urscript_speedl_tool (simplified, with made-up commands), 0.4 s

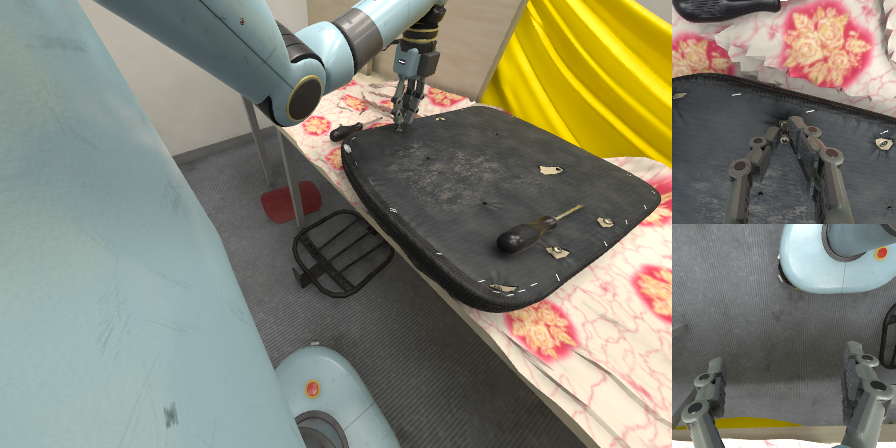R 253 361 -198, 0 100 0, -55 0 83, 104. L 158 266 538, 1 100 0, 83 -1 56, 8. Camera 1104, 0 78 62, 100 0 0

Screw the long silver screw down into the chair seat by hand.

right: speedl(in_tool([0.000, 0.000, 0.000, 0.00, 0.00, 0.00]), a=5)
right: rq_move(0)
left: speedl(in_tool([0.000, 0.000, 0.002, 0.01, -0.01, 2.23]), a=5)
left: rq_move(235)
